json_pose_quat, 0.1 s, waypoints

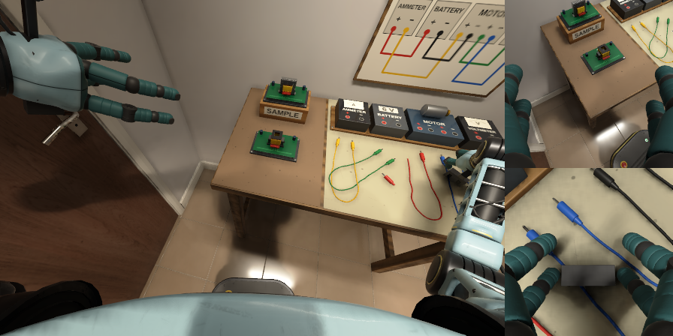R 484 -660 45, 33 -54 -78, -85 -53 1, 57, tips 19 -36 131, 19 37 131, -19 36 131, -19 -37 131. L 389 180 381, 64 -52 -57, -66 -75 -4, 112, tips 19 66 131, 19 -66 131, -19 -66 131, -19 66 131. Base. Camera 124 2 557, 56 2 -83, 3 -100 0
{"right": {"position": [0.484, -0.660, 0.045], "rotation": [0.164, 0.825, -0.456, 0.290], "gripper": 0.057, "thumb": [0.019, -0.036, 0.131], "index": [0.019, 0.037, 0.131], "middle": [-0.019, 0.036, 0.131], "ring": [-0.019, -0.037, 0.131]}, "left": {"position": [0.389, 0.180, 0.381], "rotation": [0.144, 0.826, -0.320, 0.441], "gripper": 0.112, "thumb": [0.019, 0.066, 0.131], "index": [0.019, -0.066, 0.131], "middle": [-0.019, -0.066, 0.131], "ring": [-0.019, 0.066, 0.131]}, "base": [0.000, 0.000, 0.000]}

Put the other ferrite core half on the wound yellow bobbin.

{"right": {"position": [0.484, -0.660, 0.036], "rotation": [0.163, 0.822, -0.460, 0.293], "gripper": 0.029, "thumb": [0.019, -0.023, 0.129], "index": [0.019, 0.017, 0.128], "middle": [-0.019, 0.016, 0.128], "ring": [-0.019, -0.017, 0.128]}, "base": [0.000, 0.000, 0.001]}
